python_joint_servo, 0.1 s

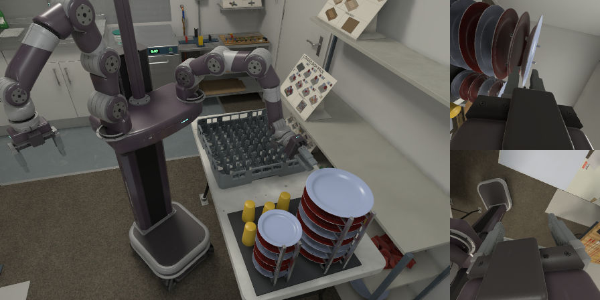R joints 75 -7 11 123 0 52 -75, 127 -445 489, 0 -1 -100, 0 -100 1, 94. L joints 21 59 11 95 -39 -65 100, 648 275 341, 94 -25 -22, 21 -6 98, 26. Torso joints 853. Base. Camera 955 -538 1083, -52 56 -65, 72 70 3
right.servo_j([1.316, -0.121, 0.200, 2.146, -0.002, 0.911, -1.315])
right.gripper.move(0.094)
left.servo_j([0.359, 1.025, 0.185, 1.658, -0.673, -1.130, 1.745])
left.gripper.move(0.026)
torso.move(0.853)
base.move(0.000, 0.000, 0.000)

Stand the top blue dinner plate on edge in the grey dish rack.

left.servo_j([0.328, 1.063, 0.160, 1.592, -0.656, -1.082, 1.774])
